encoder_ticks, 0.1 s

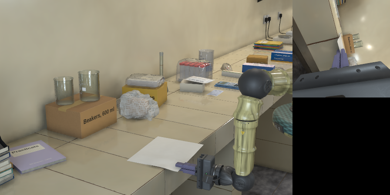R joints -30 74 1 105 -110 90 -91, 597 79 0, 77 -64 -1, 0 -1 100, 2. Torso joints 779. Camera 972 1326 638, -20 -94 -28, -98 21 -1
1706,2893,2064,3240,798,3077,1011,2,779

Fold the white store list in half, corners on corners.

1705,2894,2064,3239,798,3077,1010,42,779
